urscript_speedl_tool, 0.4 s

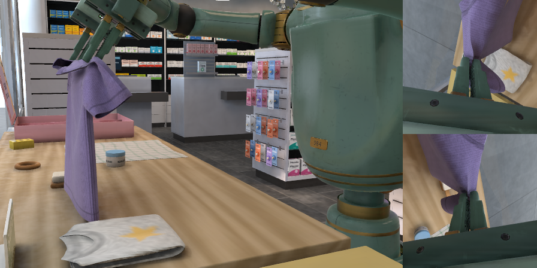R -276 -26 900, -48 85 -21, -78 -53 -33, 4. L -183 -24 688, -48 85 -21, 78 52 35, 4. Base. Camera 267, 0 15 99, 100 -1 0

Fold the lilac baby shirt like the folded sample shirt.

speedl(in_tool([-0.001, -0.104, 0.001, -0.01, 0.00, 0.00]), a=5) # right
rq_move(255) # right
speedl(in_tool([0.000, 0.104, 0.000, 0.00, 0.00, 0.00]), a=5) # left
rq_move(241) # left
set_base([0.000, 0.000, 0.000])
